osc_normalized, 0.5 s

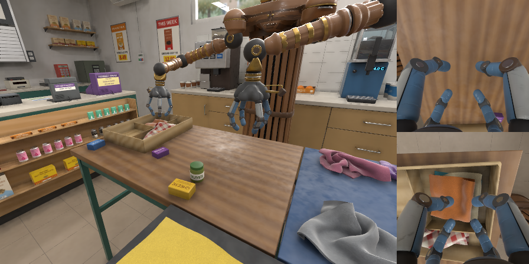R 563 -538 86, 14 0 -99, -70 70 -10, 60, tips 0 -40 179, 39 0 179, 0 39 179, -39 0 179. L 681 108 149, 0 0 -100, 71 71 0, 81, tips 0 50 179, 50 0 178, 0 -50 179, -50 0 179. Base. Camera 1377 333 391, -77 -53 -36, -56 83 -2

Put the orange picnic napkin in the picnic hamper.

[-0.025, 0.047, 0.231, 0.000, 0.000, 0.000, 0.25, 0.000, -0.033, 0.000, 0.035, 0.000, 0.000, 0.000, 0.035, 0.000, -0.035, 0.000, 0.000, 0.000, 0.000, 0.000, 0.000, 0.000, 0.000, 0.17, 0.000, 0.000, 0.000, 0.000, 0.000, 0.000, 0.000, 0.000, 0.000, 0.000, 0.000, 0.000, 0.000, 0.000, 0.000]
